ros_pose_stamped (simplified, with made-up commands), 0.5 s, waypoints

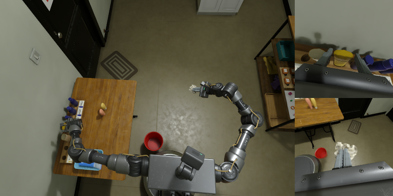R 647 -117 1017, 29 64 -71, 96 -17 24, 2. L 340 914 842, 1 79 -61, 100 -2 0, 69. Base. Camera 38 122 2344, 36 8 -93, 8 -100 -5
right_pose: {position: {x: 0.6469, y: -0.1173, z: 1.0167}, orientation: {x: -0.680, y: -0.625, z: -0.353, w: 0.148}}
right_gripper: {position: 0.0019}
left_pose: {position: {x: 0.3398, y: 0.9141, z: 0.8418}, orientation: {x: -0.641, y: -0.627, z: -0.314, w: 0.311}}
left_gripper: {position: 0.0689}
base: {forward: 0.0000, left: 0.0000, turn_left: 0.000}

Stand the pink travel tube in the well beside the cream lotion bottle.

right_pose: {position: {x: 0.6467, y: -0.1179, z: 1.0169}, orientation: {x: -0.680, y: -0.626, z: -0.353, w: 0.148}}
right_gripper: {position: 0.0004}
left_pose: {position: {x: 0.3630, y: 0.8413, z: 0.8814}, orientation: {x: -0.761, y: -0.479, z: -0.369, w: 0.236}}
left_gripper: {position: 0.0599}
base: {forward: 0.0001, left: 0.0000, turn_left: 0.000}
